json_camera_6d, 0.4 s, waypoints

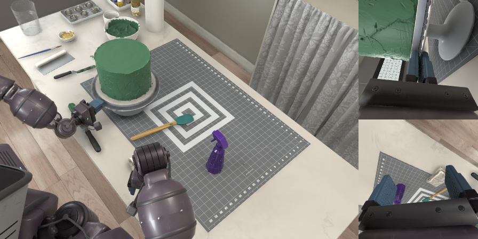R -78 203 873, -5 62 78, -98 -19 9, 94. L -327 -67 1267, 62 -59 51, -5 62 78, 5. Camera 1074, 5 -62 -78
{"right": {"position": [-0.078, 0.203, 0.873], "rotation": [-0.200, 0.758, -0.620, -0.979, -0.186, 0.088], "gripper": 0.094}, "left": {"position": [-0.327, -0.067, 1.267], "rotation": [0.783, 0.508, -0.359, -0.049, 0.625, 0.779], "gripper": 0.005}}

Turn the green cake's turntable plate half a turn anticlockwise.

{"right": {"position": [-0.077, 0.202, 0.873], "rotation": [-0.200, 0.759, -0.620, -0.979, -0.186, 0.088], "gripper": 0.094}, "left": {"position": [-0.277, -0.042, 1.251], "rotation": [0.934, 0.305, -0.186, -0.049, 0.625, 0.779], "gripper": 0.000}}
